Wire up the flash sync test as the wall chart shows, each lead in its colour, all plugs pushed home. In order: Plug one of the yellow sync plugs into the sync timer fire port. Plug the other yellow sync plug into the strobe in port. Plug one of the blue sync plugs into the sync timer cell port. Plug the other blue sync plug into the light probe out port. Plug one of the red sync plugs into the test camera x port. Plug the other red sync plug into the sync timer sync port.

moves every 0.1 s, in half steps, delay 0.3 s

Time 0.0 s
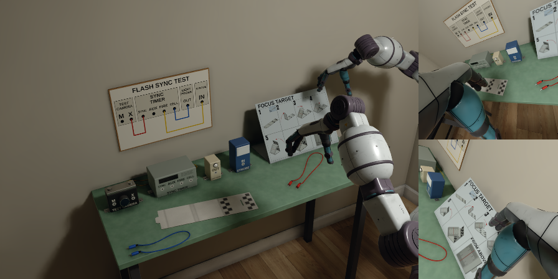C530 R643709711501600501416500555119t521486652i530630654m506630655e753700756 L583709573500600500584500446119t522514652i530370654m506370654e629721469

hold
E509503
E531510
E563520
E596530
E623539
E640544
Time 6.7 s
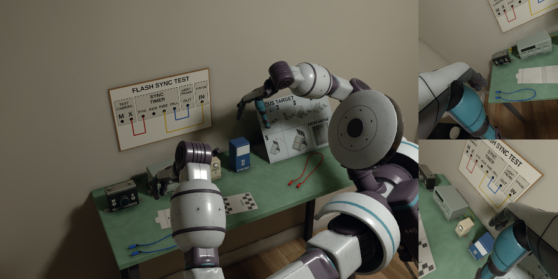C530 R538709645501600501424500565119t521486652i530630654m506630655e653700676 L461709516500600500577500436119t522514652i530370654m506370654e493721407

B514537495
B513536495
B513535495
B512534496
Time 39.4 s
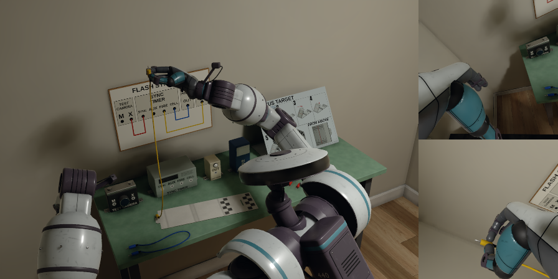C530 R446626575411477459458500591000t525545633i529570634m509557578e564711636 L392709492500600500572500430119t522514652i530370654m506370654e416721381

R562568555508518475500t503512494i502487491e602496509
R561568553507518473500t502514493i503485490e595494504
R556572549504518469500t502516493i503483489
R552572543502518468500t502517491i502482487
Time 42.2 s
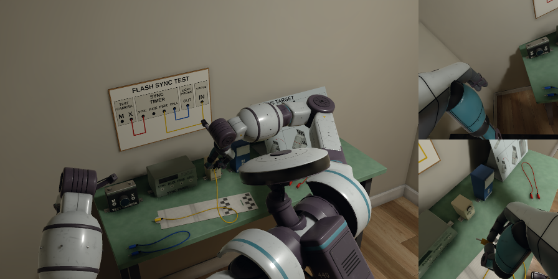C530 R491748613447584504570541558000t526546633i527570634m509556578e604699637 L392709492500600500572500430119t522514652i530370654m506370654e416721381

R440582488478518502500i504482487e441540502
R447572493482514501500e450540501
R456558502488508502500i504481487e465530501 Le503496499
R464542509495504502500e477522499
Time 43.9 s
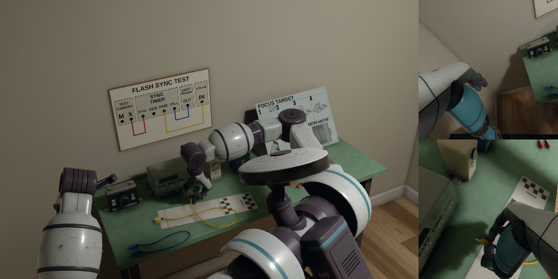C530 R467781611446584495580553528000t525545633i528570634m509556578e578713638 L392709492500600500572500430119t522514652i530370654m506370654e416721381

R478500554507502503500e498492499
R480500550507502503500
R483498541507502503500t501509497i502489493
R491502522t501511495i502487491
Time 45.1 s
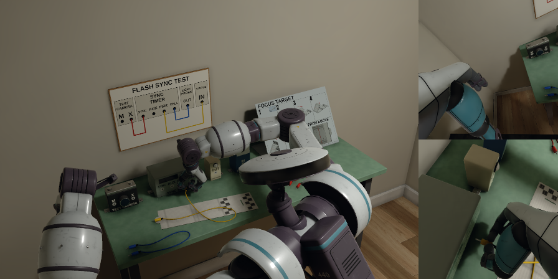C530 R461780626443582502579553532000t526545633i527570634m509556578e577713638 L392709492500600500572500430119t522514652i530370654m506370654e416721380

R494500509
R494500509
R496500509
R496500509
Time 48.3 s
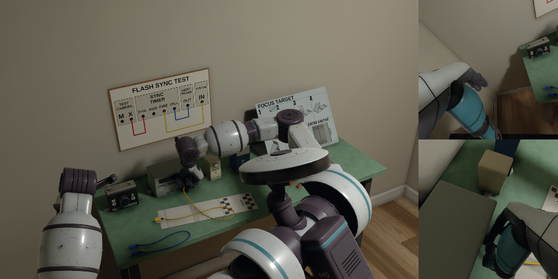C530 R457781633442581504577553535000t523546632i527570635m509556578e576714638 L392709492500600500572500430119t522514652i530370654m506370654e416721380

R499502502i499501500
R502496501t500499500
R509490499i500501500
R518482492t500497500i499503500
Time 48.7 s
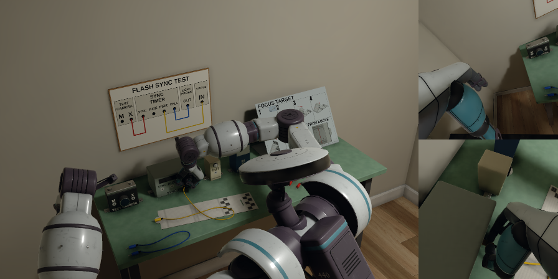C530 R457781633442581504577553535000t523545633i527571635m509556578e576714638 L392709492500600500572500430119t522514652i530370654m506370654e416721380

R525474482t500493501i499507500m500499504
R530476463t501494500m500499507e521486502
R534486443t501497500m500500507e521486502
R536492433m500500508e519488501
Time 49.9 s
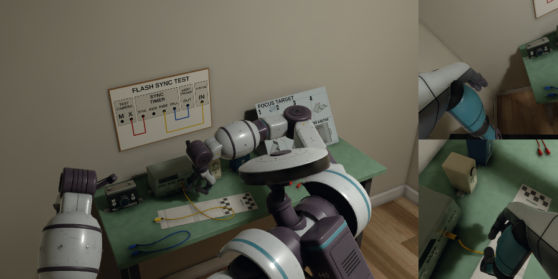C530 R470775614442581504577553535008t524538633i526579635m509554592e584710639 L392709492500600500572500430119t522514652i530370654m506370654e416721381

R494500493504490500500
R489500489509480495500t500498500
R482500486511472494500
R477500482513468495500e474486496
R477502482513466495500e474480496 Le502498501
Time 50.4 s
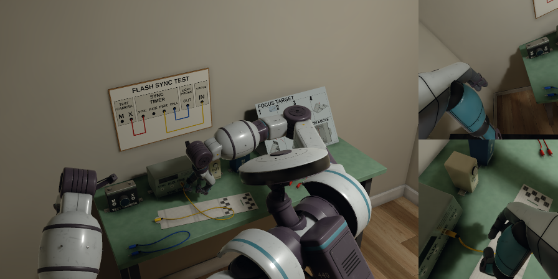C530 R470775613442581504576553538010t524537633i526580635m509554593e583710639 L392709492500600500572500430119t522514652i530370654m506370654e416721381

R477500482515466495500e476484495
R478498480517466496500
R480504479517464496500
R478500480516464498500
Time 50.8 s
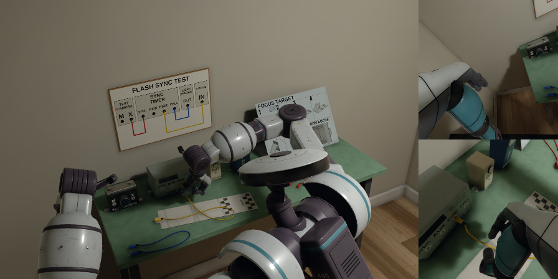C530 R466775610446584498567544559011t524536633i526580635m509554593e578707638 L392709492500600500572500430119t522514652i530370654m506370654e416722381

R477502482515466500500
R477500482516466502500
R478500480516464502500
R480500479516464504500
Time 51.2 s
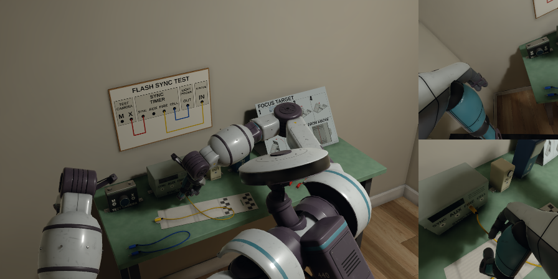C530 R461775605450586495550534580011t524536633i526580635m509554593e573705637 L392709492500600500572500430119t522514652i530370654m506370654e416721381

R480502481515464506500e503494499
R480502481515466506500
R480500481515466506500
R480502481514464508500
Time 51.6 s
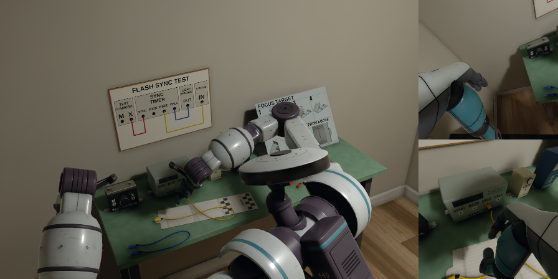C530 R456775601451587492526524593011t524536633i526580635m509554593e571705637 L392709492500600500572500430119t522514652i530370654m506370654e416721381

R479502483513464510500
R479502483513466510500
R481502484513466512500
R483504484511470511500e521506506
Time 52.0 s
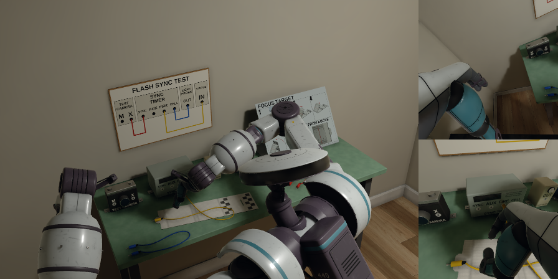C530 R451776597450586488500513599011t524536633i526580635m509554593e572704637 L392709492500600500572500430119t522514652i530370654m506370654e416722381

R489504489507478509500 Le502500496
R493502495504486506500
R496500498
hold
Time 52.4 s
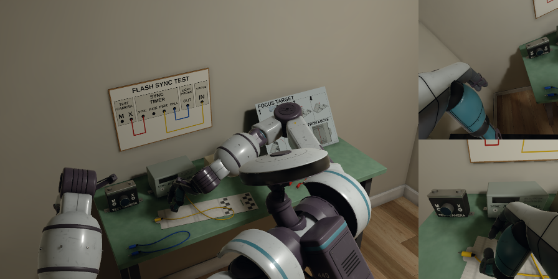C530 R447776593448584484475502597011t524536633i526581635m509554593e575706637 L392709492500600500572500430119t522514652i530370654m506370654e416722381

hold
hold
R482512491
R464524483500498500500
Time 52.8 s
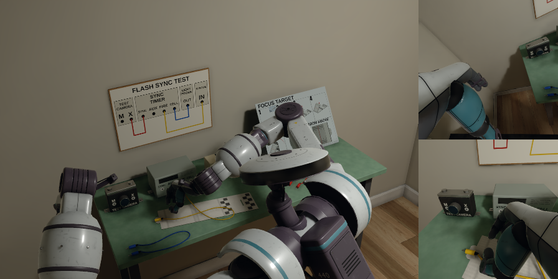C530 R446776592447583483469500595011t524536633i526581635m509554593e576706637 L392709492500600500572500430119t522514652i530370654m506370654e416721381

R451534478
R449540477
R462542482
R480538492
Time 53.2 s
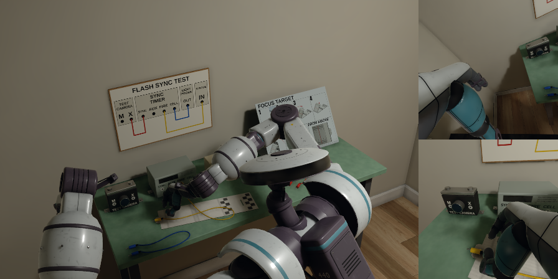C530 R441780590447583482468500595011t524536633i526581635m509554593e571708637 L392709492500600500572500430119t522514652i530370654m506370654e416721381

R494528498
R501520498e497508501
R501512498e496504498
hold
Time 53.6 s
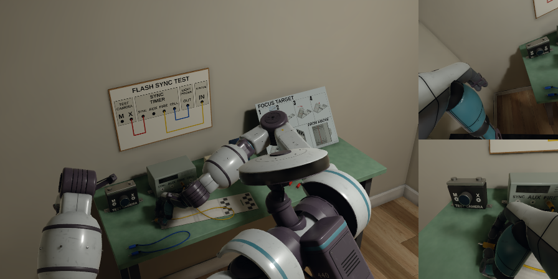C530 R434788587447583482468500595011t524536633i526581635m509554593e561713635 L392709492500600500572500430119t522514652i530370654m506370654e416721381

hold
hold
R501504503t500501501i500498500
Rt499504501i500495500
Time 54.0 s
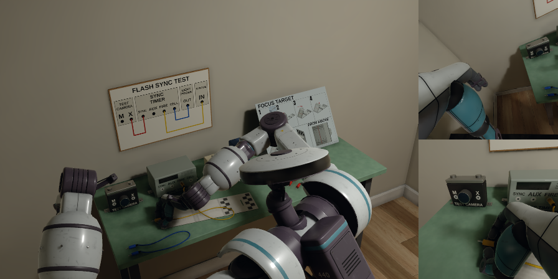C530 R434790587447583482468500595011t524536632i526581635m509554593e561715635 L392709492500600500572500430119t522514652i530370654m506370654e416721381

Rt499504501
Ri501495500
Rt499502500i500495500
Rt499502500i500495500
Rt499503500i501495500
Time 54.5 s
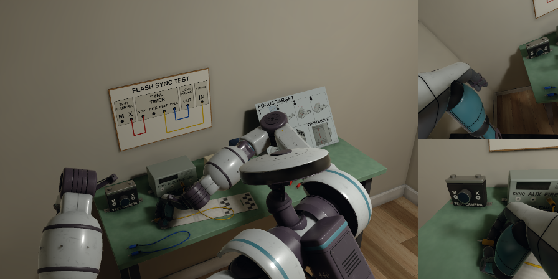C530 R434790587447583482468500595006t525539633i526576635m509554593e561715635 L392709492500600500572500430119t522514652i530370654m506370654e416721381

Rt499504500i501495500
Rt499504500i501495500
Rt499503499i500497498
Rt500510495i501491494m500500497
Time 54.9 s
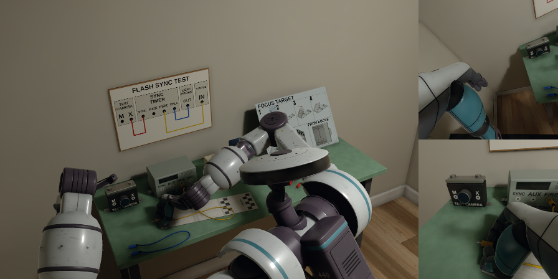C530 R434790587447583482468500595001t525541633i527571635m509554593e561715635 L392709492500600500572500430119t522514652i530370654m506370654e416721381

Rt501517491i503485490m500499496
Rt502518490i504484489m500500496
Rt502519491i504482489m500500496
Rm500500496
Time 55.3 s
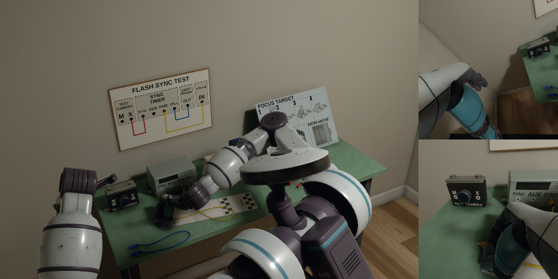C530 R434790587447583482468500595000t525543633i527568635m509554592e561715635 L392709492500600500572500430119t522514652i530370654m506370654e416721381

R500498500m500500496
R502492501t502519490m500500496
R504474502500502500500t502518491i504483489m500500496
R507456505498504499500t501513493i503486492m500500496
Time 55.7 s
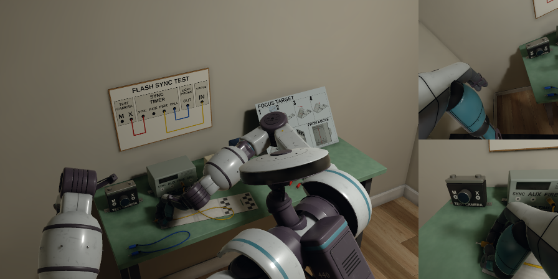C530 R434790587447583482468500595000t525543633i527568635m509554586e561715635 L392709492500600500572500430119t522514652i530370654m506370654e416721381

R519440512494512498500t500509495i502490494m500500496e515458500
R536436523493522497500t501508496i502491495m500501497
R557448536489530495500t501509495i502490494
R572468546487534495500t501512494i502488493m500501500
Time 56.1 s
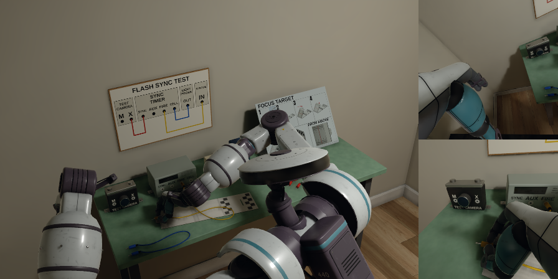C530 R435785587447583482469501595000t525543633i527568636m509554581e562712635 L392709492500600500572500430119t522514652i530370654m506370654e416721381

R584486554487536495500t502514493i503487492e566492512
R591496558487538495500t501515493i503485491e570492509
R592502559487538495500t502517491i503483489e578500510
R592502559486536497500t502519490i500481487e583502508
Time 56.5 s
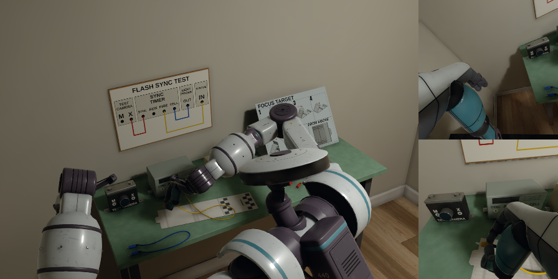C530 R446774594445583487489509599000t525543633i527568636m509555578e571706637 L392709492500600500572500430119t522514652i530370654m506370654e416721381

R592504559486536497500t503519490 Le498500504
R592500561486538498500
R591500558485538500500
R593504557487538499500
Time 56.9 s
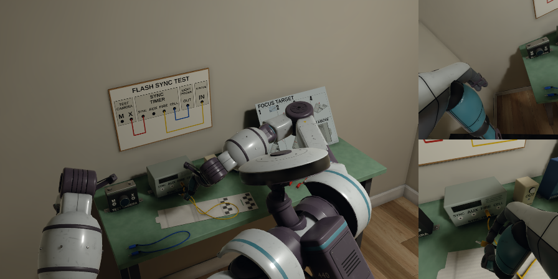C530 R465774607444583493516519597000t524544633i528568636m509556579e588706639 L392709492500600500572500430119t522514652i530370654m506370654e416722381

R592502559487536501500
R592504559486536503500
R592502559488538504500t503517491i503483489e594512482
R591500557490538504500t504518490i503482488e591506479
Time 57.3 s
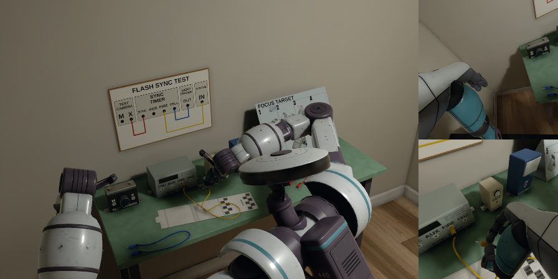C530 R485773619442582500541529586000t524544633i528568636m509556579e608708638 L392709492500600500572500430119t522514652i530370654m506370654e416721381

R591500557489538506500t503516492i503484490
R591502558489536506500t503515492
R591502558489536506500t503513493i503486491
R590504556491536507500t502510495i502489493m500501499
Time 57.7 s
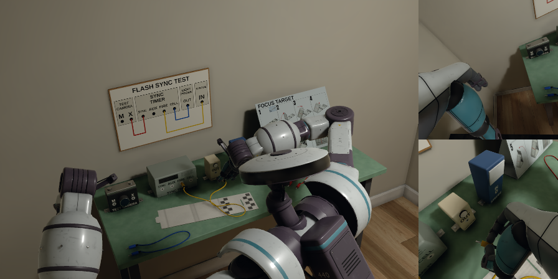C530 R505774632441580508561538569000t524544633i527568636m509556579e629711633 L392709492500600500572500430119t522514652i530370654m506370654e416721381

R582510553492536510500t503512494i503488492
R568520549493532508500t503514493i503486491
R542530545494524504500t502511495i501489493
R519534538497514503500t502508496i499491494
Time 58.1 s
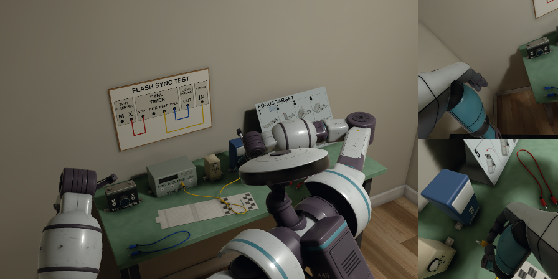C530 R524774645439577518575547547000t524543633i527568636m509556578e648716626 L392709492500600500572500430119t522514652i530370654m506370654e416721381

R501528529499508502500t502509496i501490494e497500503
R496518520e491494505
Rt502511495i502488493m500499501
Rt502508496i501491495
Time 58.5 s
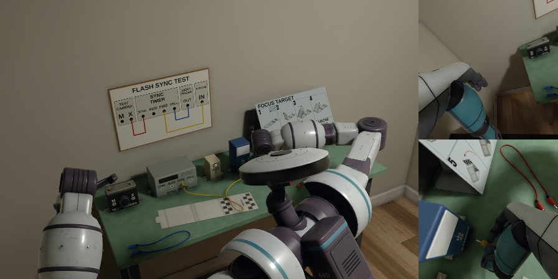C530 R534780654439575525579553531000t525543633i527568636m509557578e656719621 L392709492500600500572500430119t522514652i530370654m506370654e416721381

hold
R498500499
hold
hold
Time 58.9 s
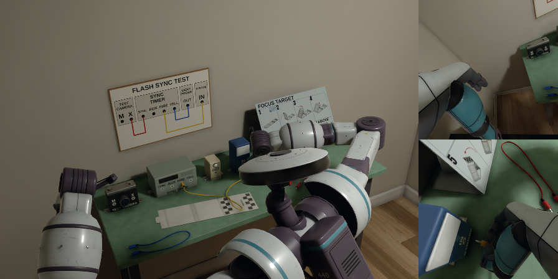C530 R534782657440575526579553529000t525543633i529568636m509556578e655718622 L392709492500600500572500430119t522514652i530370654m506370654e416721381

hold
R499498502498494499500
R498496506494488498500
R498494510489480495500
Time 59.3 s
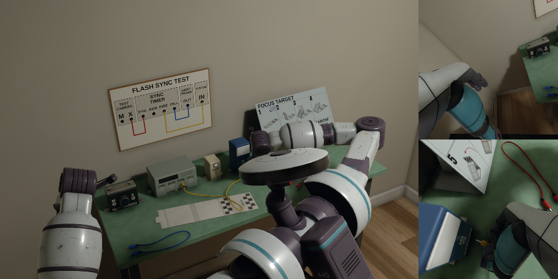C530 R534782657440575527579553529000t525543633i527568636m509556579e655718622 L392709492500600500572500430119t522514652i530370654m506370654e416721381

R497494512485474494500
R496496509487476495500
R497496507493484497500
R498498504496492498500
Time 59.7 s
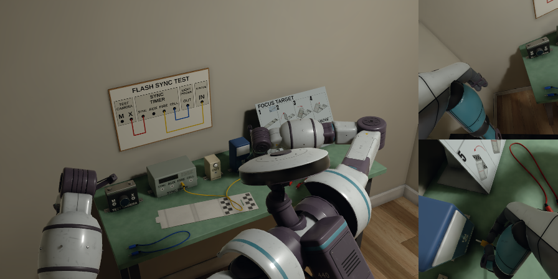C530 R533781658439578516577553535000t525543633i527568636m509556579e655718622 L392709492500600500572500430119t522514652i530370654m506370654e416721381

hold
hold
R498502506501500498500
R495504511
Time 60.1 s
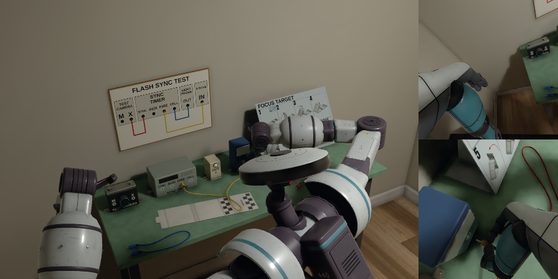C530 R533781659440580505574554540000t525543633i527568636m509556579e655718622 L392709492500600500572500430119t522514652i530370654m506370654e416721381

R493504512
R494502510498500499500
R496500509
R497500507
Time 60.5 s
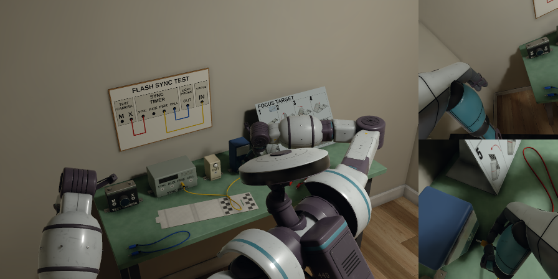C530 R532781660441580505575553540000t525543633i527568636m509556579e654718622 L392709492500600500572500430119t522514652i530370654m506370654e416721381

R497500507
R496500509
R496500509
R496500509t502510496i502491494
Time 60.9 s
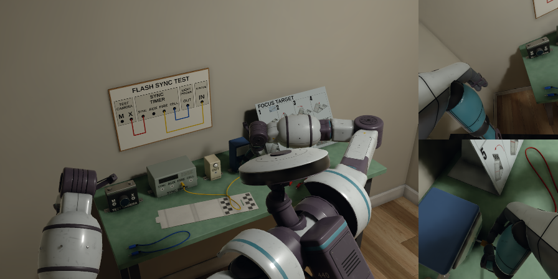C530 R531781662441580505575553540000t525543633i527568636m509556579e653718623 L392709492500600500572500430119t522514652i530370654m506370654e416721381

Rt502512495i502489493
Rt503514494i503487492
Rt503515493i503485491
Rt504517491i504483489
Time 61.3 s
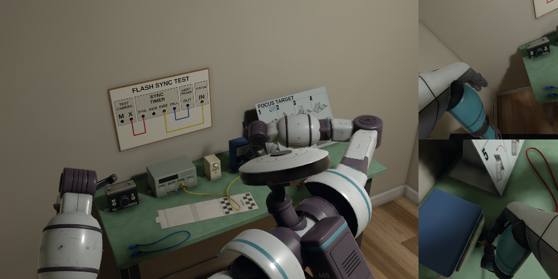C530 R531781663441580505575553540000t525543633i527568636m509556579e652718623 L392709492500600500572500430119t522514652i530370654m506370654e416721381

Rt504519490i503481487
hold
Ri504482488
hold
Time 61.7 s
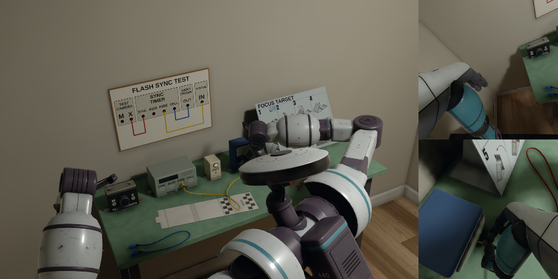C530 R531781663441580505575553540000t524544633i527568636m509556579e652718624 L392709492500600500572500430119t522514652i530370654m506370654e416721381

R499500502
R502500496
R507500488
R512500477t504518491i504483489
